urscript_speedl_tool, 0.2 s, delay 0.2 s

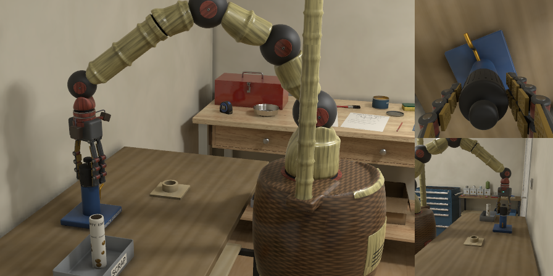R -353 633 1556, 0 100 0, 83 0 -56, 66. Camera 1628, 0 31 95, 100 0 0

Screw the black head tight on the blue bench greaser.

speedl(in_tool([0.000, 0.000, 0.000, -0.01, 0.01, -1.96]), a=5)
rq_move(127)
